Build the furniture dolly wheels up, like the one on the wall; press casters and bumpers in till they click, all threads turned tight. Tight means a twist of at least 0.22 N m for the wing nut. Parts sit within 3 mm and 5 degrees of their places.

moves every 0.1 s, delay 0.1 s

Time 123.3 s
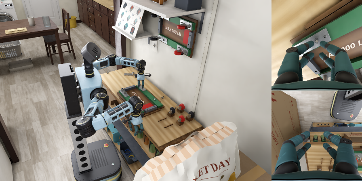C534 R500742490500600500450500586033t519475631i519525631m481525631r481475631e432703458 L512763650500600500500500400014t519515631i519485631m481486631r481515631e445717687

L498490501
L495486504
L489485510
L476487523500501500500
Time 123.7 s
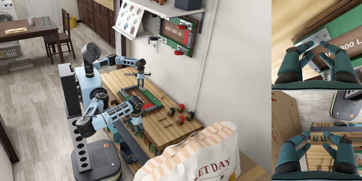C534 R500742490500600500450500586033t519475631i519525631m481525631r481475631e432703458 L511760650500600500500500400014t519515631i519485631m481485631r481515631e445716687

L460490540500502500500
L445493554500503501500
L437496562500504501500
L434499564500504501500
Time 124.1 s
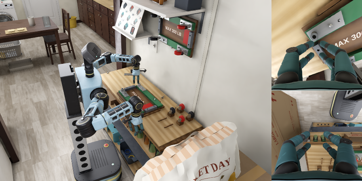C534 R500742490500600501450500586033t519475631i519525631m481525631r481475631e432703458 L499757663501600500497500400014t519515631i519485631m481485631r481515631e434715695

L433501564500504501500
L433502564500504501500
L433503565500504501500
L433504565500504501500
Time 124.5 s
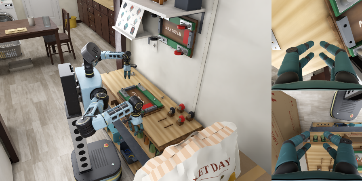C534 R500742490500600500450500586033t519475631i519525631m481525631r481475631e432703458 L478757684501600500493500400014t519515631i519485631m481485631r481515631e408714703

L434505565500504501500
L434506564500504501500
L434506564500504501500
L433506564501504501500e446490481
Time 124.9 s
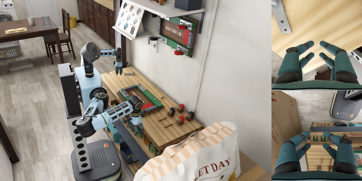C534 R500742490500600500450500586033t519475631i519525631m481525631r481475631e432703457 L458759705500600499488499401014t519515631i519485631m481485631r481515631e384711702

L433506564501504500500e455492480
L435507562501504500500e464495482
L439509559501504500500
L451508547501503501500
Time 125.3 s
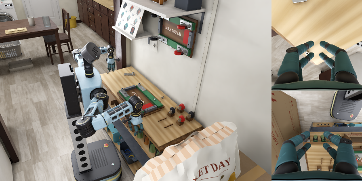C534 R500742490501600500450500586033t519475631i519525631m481525631r481475631e432703457 L437761725501600499484499401014t519515631i519485631m481485631r481515631e368708696

L468506531
L484504515
hold
hold
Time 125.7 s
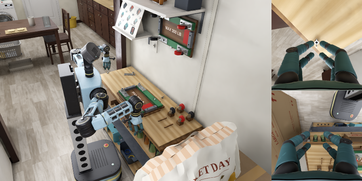C534 R500742490501600500450500586033t519475631i519525631m481525631r481475631e432703457 L427763735500600500482500402014t519515631i519485631m481485631r481515631e363707693

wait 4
L501499499
hold
hold
L500500499
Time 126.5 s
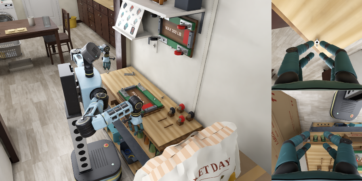C534 R500742490501600500450500586033t519475631i519525631m481525631r481475631e432703457 L427763735500600500482500402014t519515631i519485631m481485631r481515631e363707693

L500500499
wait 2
L499511499500501500500
L499522499500502499500
L499527499
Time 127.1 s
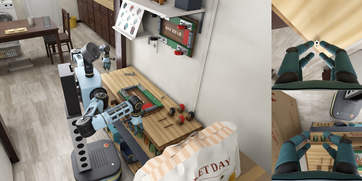C534 R500742490501600500450500586033t519475631i519525631m481525631r481475631e432703457 L427765735500600500481500402014t519515631i519485631m481485631r481515631e364707693

L499524500
L499517500
L499512500500500500500t500495500i500505500m500504500r500496500
hold
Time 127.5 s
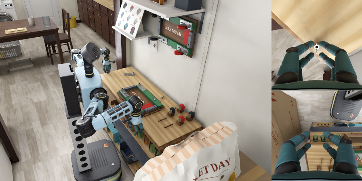C534 R500742490501600500450500586033t519475631i519525631m481525631r481475631e432703457 L427773735500600500480500402013t519515631i519485631m481485631r481515631e364707693

L500503499t500495500i500505500m500504500r500496500
Lt500495500i500505500m500504500r500496500
Lt500495500i500505500m500504500r500496500
Lt500495500i500505500m500504500r500496500
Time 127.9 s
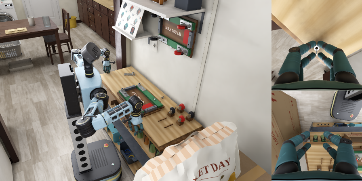C534 R500742490501600500450500586033t519475631i519525631m481525631r481475631e432703457 L427774735500600500480500402002t519509631i519491631m481490631r481510631e364707693

Lt500500499i500500499m500504500r500495500
Lt500497499i500505498m500502499r500497499
Lt500494497i500511495m500507496r500493496
Lt500490496i500516493m500512494r500488494
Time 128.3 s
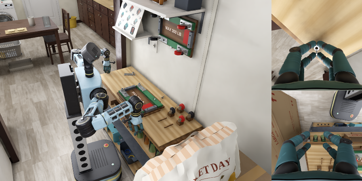C534 R500742490501600500450500586033t519475631i519525631m481525631r481475631e432703457 L427774735500600500480500402000t519508631i519491632m481491631r481508631e364707693

Lm500513494r500488494
Lt500490495
Lt500492496i500513494m500510495r500490495
Lt500493497i500511495m500507497r500492496
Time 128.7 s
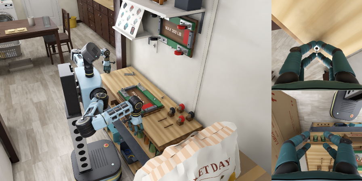C534 R500742490501600500450500586033t519475631i519525631m481525631r481475631e432703457 L427774735500600500480500402000t519507631i519492631m481493630r481507631e364707693

hold
L500497500
L500494500
L501491498
L505488494
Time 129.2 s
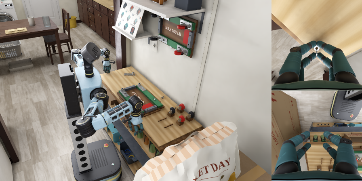C534 R500742490501600500450500586033t519475631i519525631m481525631r481475631e432703457 L427773735500600500480500402000t519507631i519492631m481493630r481508630e364707693

L519484481500501500500
L534480467
L548479454
L556480447500501500500m500509496
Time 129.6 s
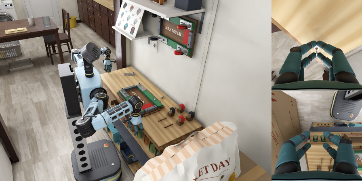C534 R499742490501600500450500586033t519475631i519525631m481525631r481475631e432703457 L431769731500600500480500402000t519507631i519492631m481493630r481508630e365707694

L559483444t500492496i500513494m500510495r500490495
L560485443499502500500t500491496i500514493m500511495r500489495
L560487443t500490496i500515493m500512495r500488495
L560487443
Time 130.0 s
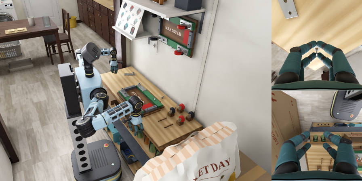C534 R500742490501600500450500586033t519475631i519525631m481525631r481475631e432703457 L450763713500600500479500402000t519507631i519492631m481493630r481507630e375709699

L560488442500501499500t500491496e561510513
L560489442500501499500e565507509
L560490442e568504504
L559491442500502499500
